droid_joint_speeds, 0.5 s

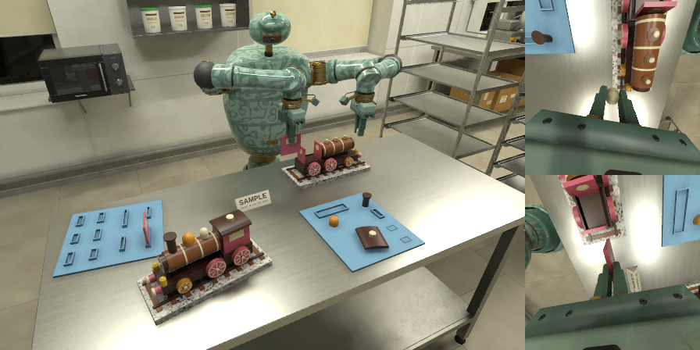R joints 122 15 -100 90 -102 103 -60, 492 -26 198, 0 0 -100, 98 18 0, 5. L joints 119 49 -97 104 141 -116 -2, 497 244 196, 0 1 -100, -100 8 1, 21. Torso joints 255. Base. Camera 1542 -393 719, -83 21 -52, 25 97 -1

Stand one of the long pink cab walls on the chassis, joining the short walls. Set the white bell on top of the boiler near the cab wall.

[0.06, -0.31, 0.16, 0.04, 0.05, 0.04, 0.38, 1.00, 0.00, 0.00, 0.00, 0.00, 0.00, 0.00, 0.00, 0.85, 0.000, 0.000, 0.000, 0.000]
